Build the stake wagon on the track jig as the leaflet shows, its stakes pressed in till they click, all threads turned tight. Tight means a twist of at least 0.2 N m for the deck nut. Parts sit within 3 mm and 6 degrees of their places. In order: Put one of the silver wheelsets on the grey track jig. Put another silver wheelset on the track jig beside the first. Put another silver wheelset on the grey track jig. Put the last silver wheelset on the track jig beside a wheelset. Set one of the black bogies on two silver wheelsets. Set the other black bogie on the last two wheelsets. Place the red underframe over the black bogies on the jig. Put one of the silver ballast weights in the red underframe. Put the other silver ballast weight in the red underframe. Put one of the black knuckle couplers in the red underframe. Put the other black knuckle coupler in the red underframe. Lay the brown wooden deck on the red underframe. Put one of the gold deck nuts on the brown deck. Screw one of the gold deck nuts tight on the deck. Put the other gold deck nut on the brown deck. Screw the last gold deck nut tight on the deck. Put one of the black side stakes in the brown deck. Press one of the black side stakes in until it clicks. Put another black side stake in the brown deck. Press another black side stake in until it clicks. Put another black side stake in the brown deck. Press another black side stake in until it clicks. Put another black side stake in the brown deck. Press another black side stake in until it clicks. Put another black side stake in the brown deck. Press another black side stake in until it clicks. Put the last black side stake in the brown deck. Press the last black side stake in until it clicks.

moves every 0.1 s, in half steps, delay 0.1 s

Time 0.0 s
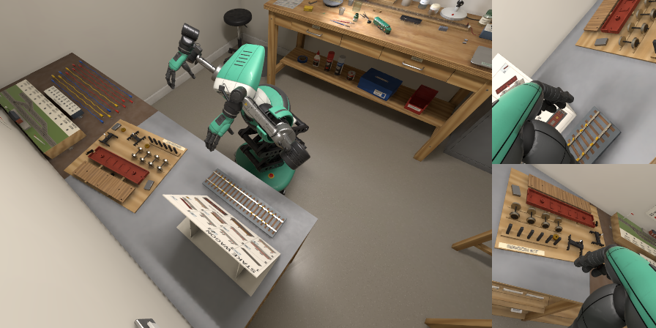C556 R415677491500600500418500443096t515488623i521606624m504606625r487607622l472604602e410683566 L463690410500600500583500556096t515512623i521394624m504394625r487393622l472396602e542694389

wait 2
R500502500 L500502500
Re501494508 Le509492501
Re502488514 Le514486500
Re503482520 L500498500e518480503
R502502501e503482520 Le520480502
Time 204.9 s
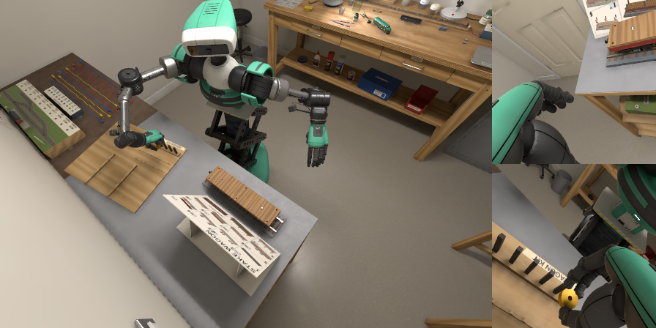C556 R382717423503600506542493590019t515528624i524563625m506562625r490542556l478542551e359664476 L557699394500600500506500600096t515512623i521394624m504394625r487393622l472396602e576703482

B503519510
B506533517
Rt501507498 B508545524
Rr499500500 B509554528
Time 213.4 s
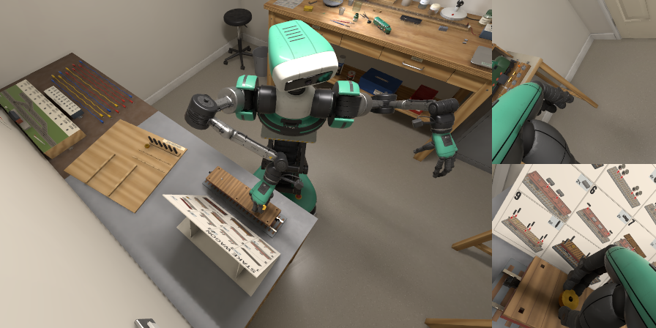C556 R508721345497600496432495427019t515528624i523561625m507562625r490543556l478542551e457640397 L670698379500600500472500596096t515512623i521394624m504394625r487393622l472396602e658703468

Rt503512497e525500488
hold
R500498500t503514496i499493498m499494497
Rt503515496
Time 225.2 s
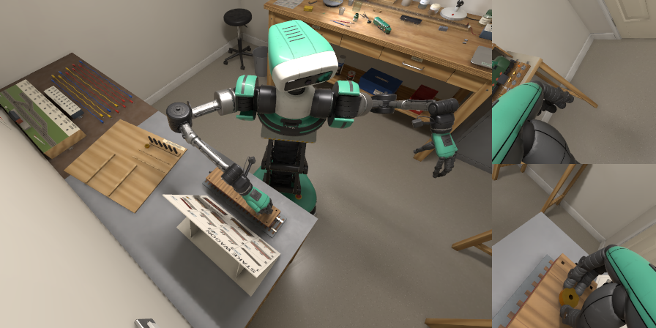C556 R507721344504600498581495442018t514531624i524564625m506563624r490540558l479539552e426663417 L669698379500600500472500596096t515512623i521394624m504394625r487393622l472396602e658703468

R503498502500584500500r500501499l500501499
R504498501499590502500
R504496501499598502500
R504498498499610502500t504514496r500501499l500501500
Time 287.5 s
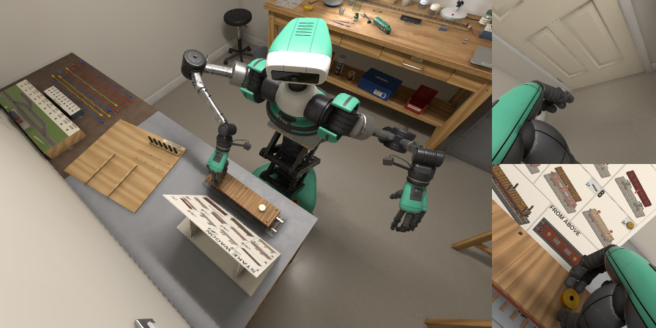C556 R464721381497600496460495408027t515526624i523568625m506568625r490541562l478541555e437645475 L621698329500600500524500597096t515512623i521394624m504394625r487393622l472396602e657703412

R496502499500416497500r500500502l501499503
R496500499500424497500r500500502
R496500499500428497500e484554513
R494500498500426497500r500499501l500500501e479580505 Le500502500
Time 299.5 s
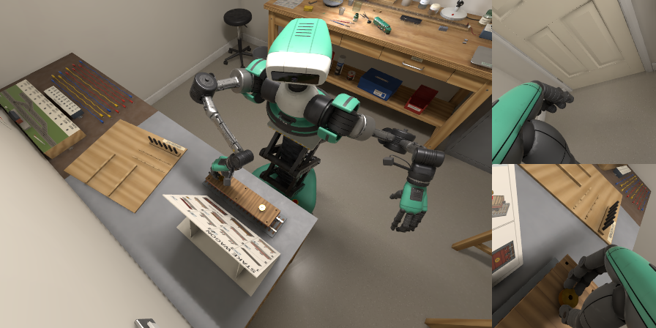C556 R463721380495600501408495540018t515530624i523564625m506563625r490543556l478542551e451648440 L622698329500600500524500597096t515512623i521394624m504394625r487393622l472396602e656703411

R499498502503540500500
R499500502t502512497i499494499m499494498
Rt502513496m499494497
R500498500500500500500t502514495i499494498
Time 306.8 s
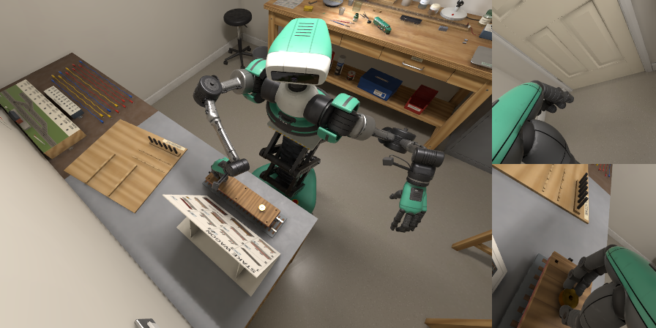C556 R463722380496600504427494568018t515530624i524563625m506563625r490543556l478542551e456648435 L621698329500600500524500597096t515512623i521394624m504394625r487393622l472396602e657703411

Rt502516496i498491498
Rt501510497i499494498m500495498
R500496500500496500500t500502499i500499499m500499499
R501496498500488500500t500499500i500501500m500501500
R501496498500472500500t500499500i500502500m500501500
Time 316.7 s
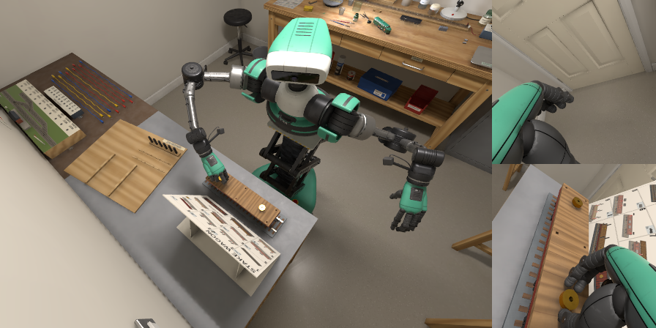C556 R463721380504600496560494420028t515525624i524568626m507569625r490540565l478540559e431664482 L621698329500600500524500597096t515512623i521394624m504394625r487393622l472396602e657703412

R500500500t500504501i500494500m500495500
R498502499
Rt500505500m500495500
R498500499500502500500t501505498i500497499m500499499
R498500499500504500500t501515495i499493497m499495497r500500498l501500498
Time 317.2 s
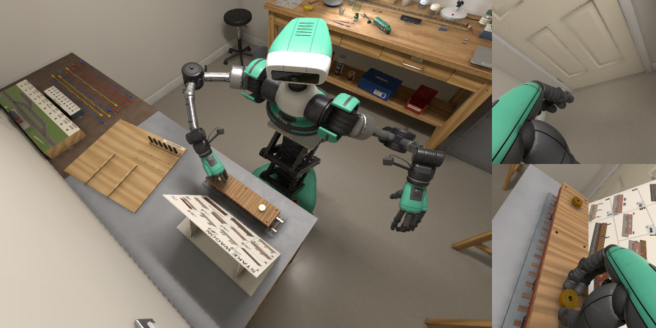C556 R463721380504600496560494420021t515528625i524563626m507564626r490540566l478539560e431664482 L621698329500600500524500597096t515512623i521394624m504394625r487393622l472396602e657703412

R500500500500506500500t502521493i498489496m499492496r500500497
R500498500500514500500t503524492i498488496m499490496r500500497l501501497
R500498500500532500500t504526491i498487496m500489496r500500497
R500498500500552500500t503519494i498490497m500492497r500500497l501500498
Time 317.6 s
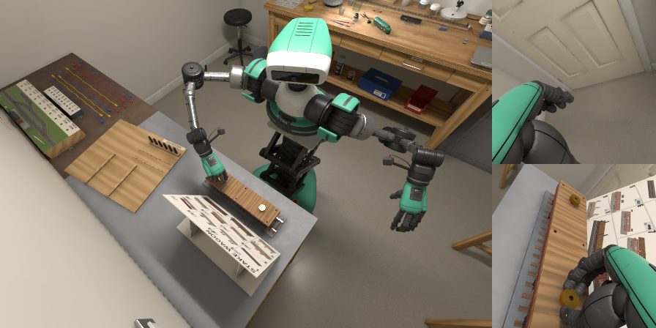C556 R463722380504600496556494417018t514530624i524562625m506563624r490540563l479539557e431664483 L621698329500600500524500597096t515512623i521394624m504394625r487393622l472396602e657703412

R502498501500566500500t502517495m500493498r500500497l500500498
R502498501500572500500t502515495i498491497m500494498r500500497l500500498
R503498500500578500500t502514496i499492498m500495498l500500498e500492497
R503498500500584500500i499492497m500494497r500501497l500501498
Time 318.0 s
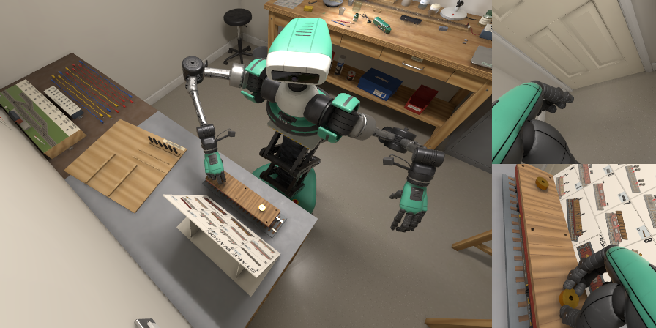C556 R463722380502600495518495402018t514530624i523563625m506564625r490540560l479540554e432658486 L622699329500600500524500597096t515512623i521394624m504394625r487393622l472396602e657703412

R501498498498582499500t504516495i499491497m500493497l500501498
R501496498499572502500t505517495i498491497m500491497l500501498
R500496497499550502500t505519494i498490497m499490496r499501499
R498496499500526500500l500501499
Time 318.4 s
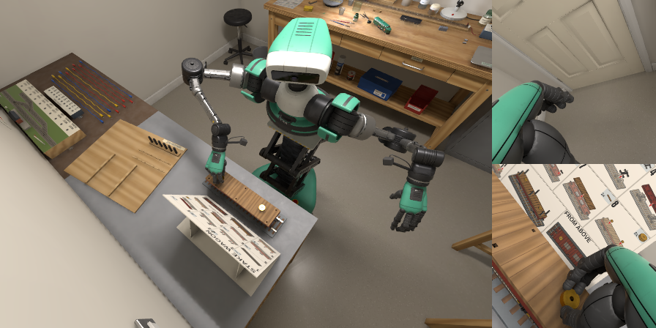C556 R463722380499600495466495406018t514530624i524562625m507565625r490541557l478541552e432658481 L621699329500600500524500597096t515512623i521394624m504394625r487393622l472396602e657703412

Ri498491497r500502499
Ri498492497
Rt505518494m500491496
R499498502t504514496i499494498m500493497
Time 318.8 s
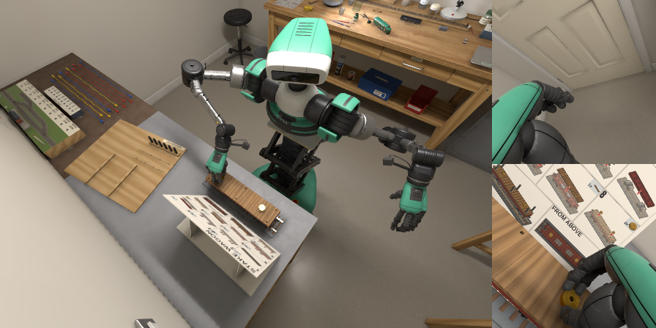C556 R463722380499600495455495411017t513530624i524561625m506564625r490543556l478542551e432658478 L621698329500600500524500597096t515512623i521394624m504394625r487393622l472396602e657703412

Rt501505499i500498499m500498499
R498500503500498503500t500499500i500501500m500501500
R498500503500496503500t500499500m500501500
R498500503500494500500t500498500i499501500m500502500
R499500502500484500500t500498500i500502500m500502500
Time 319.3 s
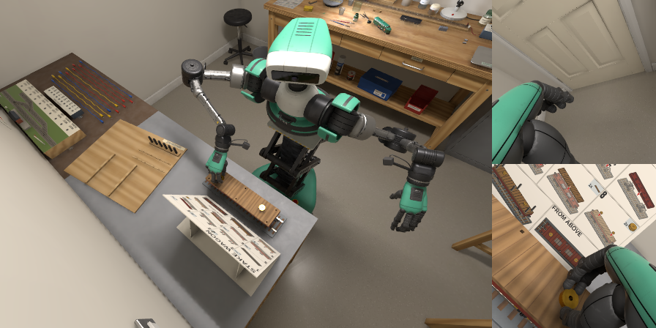C556 R463722380497600495457494410021t514529624i524563625m506565625r490543556l478542551e432658478 L621699329500600500524500597096t515512623i521394624m504394625r487393622l472396602e657703412

R497500500500472500500t500497500i500502500m500503500
R499500502500464500500t500498500m500501500
R497500500500464500500
R499500502500476500500i500502500r500498504l500498503
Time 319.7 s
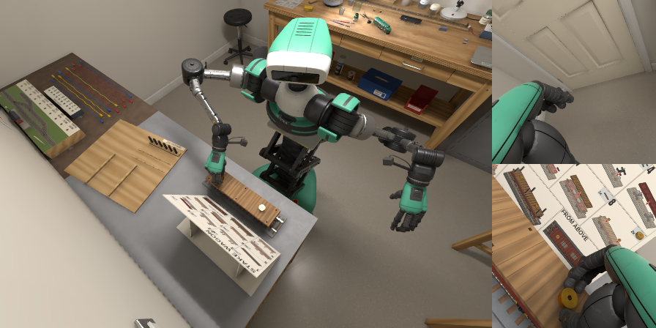C556 R462722380498600495472494404026t513526624i524566625m506568625r490543556l478542551e432659482 L621699329500600500524500597096t515512623i521394624m504394625r487393622l472396602e657703412

Rt501500500
Rr500499502
Rr500500502l501500503
Rr500498503l501499504
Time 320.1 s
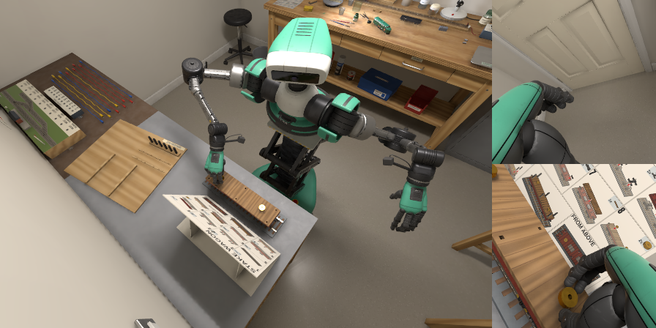C556 R462722381499600495482494402027t514526624i524568625m506568625r490541559l478540554e431660484 L621699329500600500524500597096t515512623i521394624m504394625r487393622l472396602e657703412

Rt501505500i499495500m501496500r500499506l501499505
R500500500
Ri500495500m500496500
R502500501t501504499i500497499m500498499
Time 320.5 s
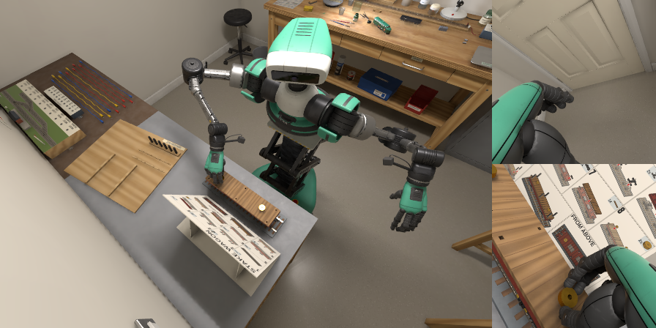C556 R462722380499600494482494402021t515529624i524565626m507565625r490540565l479539559e431660484 L621699329500600500524500597096t515512623i521394624m504394625r487393622l472396602e657703412

R502500501500502500500t502515495i499492497m499494497r500501498l500501498
Rt503525491i498487495m499490495r500500497l500500497
R503500500500510500500t502518494i498490497m500492497l501500497
R503498500500522500500t503516495m500494498r500500497l501500498
R504498501500532500500i498490497r500500497l501501498
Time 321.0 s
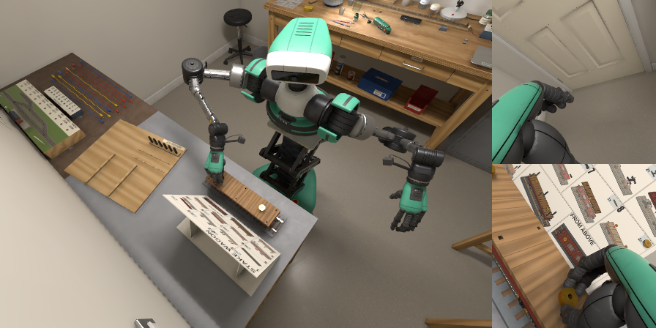C556 R462722381499600495479494402017t514531623i524564625m506563624r491540563l479539557e431660484 L621698329500600500524500597096t515512623i521394624m504394625r487393622l472396602e657703412

R504498501500534500500t504519493i498488496m500492497l500500498
R502498501500528500500t505522492i498487496m500491496r499500497l500500498
R502498501t506524490i498486495m500489495l500500498
Rt506524491r500501498l500501498
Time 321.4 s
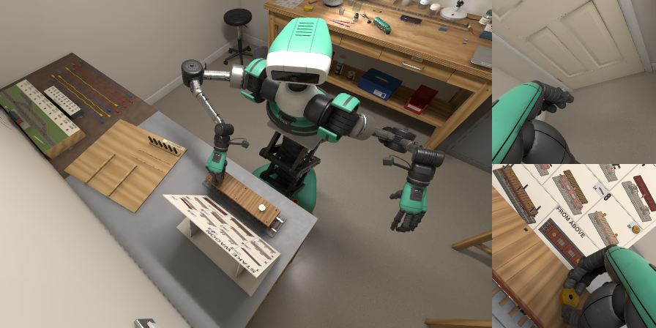C556 R463722381498600495461494408017t513531623i524564625m506564625r491540560l479540554e432659480 L621699329500600500524500597096t515512623i521394624m504394625r487393622l472396602e657703412

Rr500501498l500501498
Rm499488495
R500498500500502500500
R502500501500514500500t506523492i497488496r500502499l500501499e501490488
R500500503500524500500
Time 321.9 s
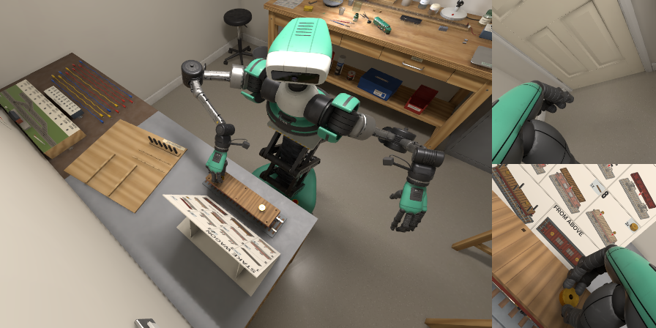C556 R463722381498600495458494410017t513532623i525563625m506564625r490541557l479541552e432659479 L621699329500600500524500597096t515512623i521394624m504394625r487393622l472396602e657703412

R500500503500520500500
Rt507521492m500489495
hold
hold
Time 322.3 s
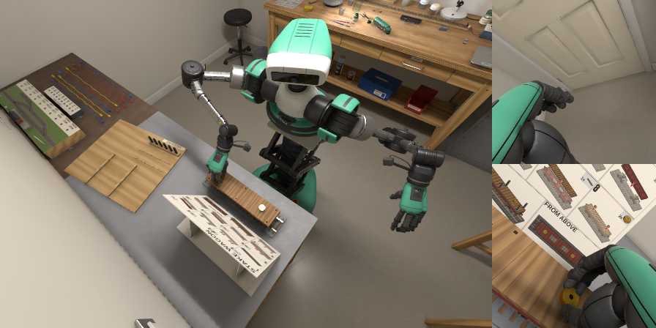C556 R463722381497600495448494415017t513532623i524563625m505564625r490543556l478542551e432658476 L622699328500600500524500597096t515512623i521394624m504394625r487393622l472396602e657703411

R500500503500510500500
R500500503500518500500
hold
R499498502500506500500
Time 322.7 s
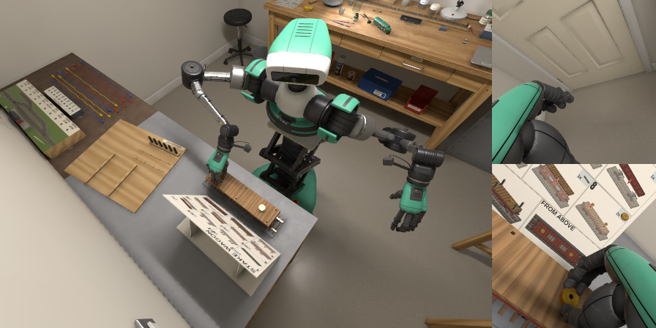C556 R463722381497600495444494417017t514532623i524564625m506564624r490543556l478542551e433658475 L621699329500600500524500597096t515512623i521394624m504394625r487393622l472396602e657703411

hold
hold
R500500500500514500500
R500500500500524500500
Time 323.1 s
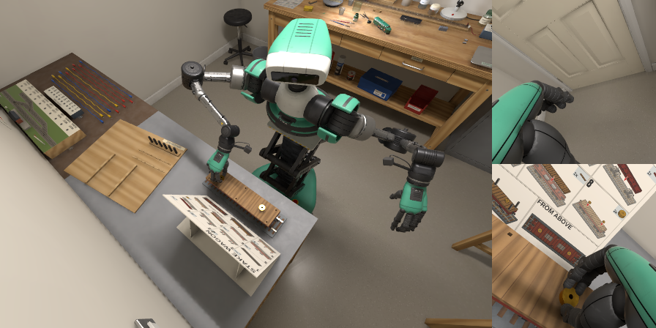C556 R463722381497600495441494420017t514532623i524564625m506564624r490543556l478542551e433658474 L621699329500600500524500597096t515512623i521394624m504394625r487393622l472396602e657703411

R500498500500520500500
R499498502500510500500
hold
hold
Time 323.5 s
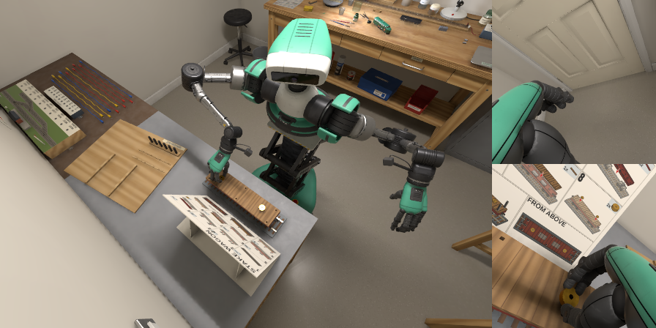C556 R463722381496600496432494427017t514532623i524564625m506564624r490543556l478542551e433657471 L621699328500600500524500597096t515512623i521394624m504394625r487393622l472396602e657703411

R499500502500514500500
R499500502500524500500
R500500500499522502500
hold
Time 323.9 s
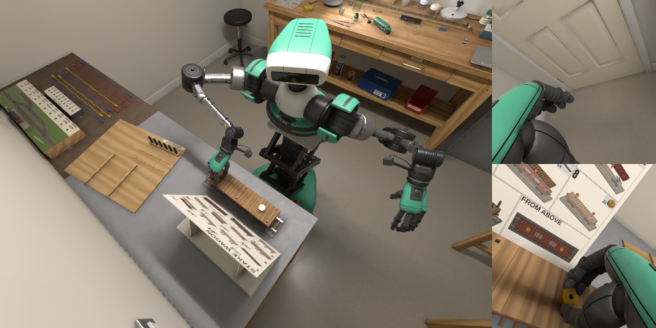C556 R463722381496600496428494431017t514532623i524564625m506564624r490543556l478542551e434657469 L622699329500600500524500597096t515512623i521394624m504394625r487393622l472396602e657703411

hold
hold
R499498502501512498500t507522491i497487495e506490487
R499498502501520498500
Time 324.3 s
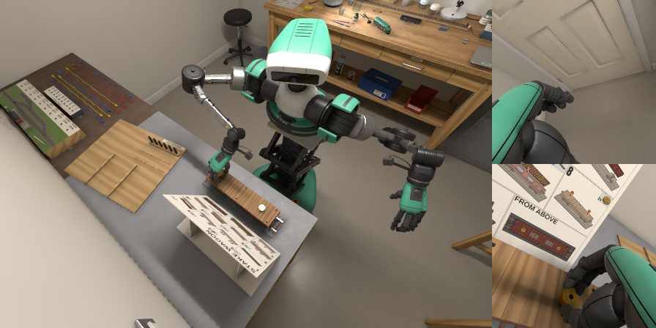C556 R463722381495600495424493436017t514532623i524563625m506564624r490543556l478542551e434657467 L621699329500600500524500597096t515512623i521394624m504394625r487393622l472396602e657703411

R500498500500518500500
Rt507524491m500488495
hold
hold
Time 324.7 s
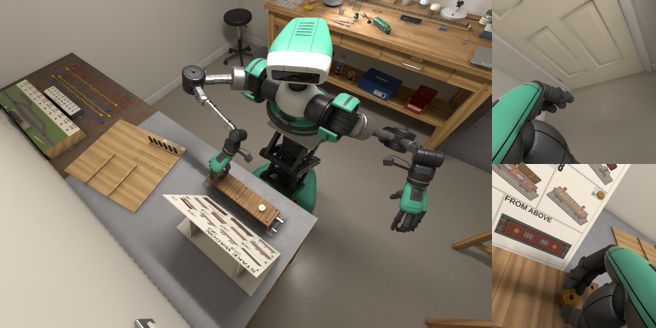C556 R463722381495600496418494443017t514532623i524563625m506564624r490543556l478542551e435656464 L622699328500600500524500597096t515512623i521394624m504394625r487393622l472396602e657702412

R499498502502510501500
R499498502502516501500
R500498500500514500500
hold
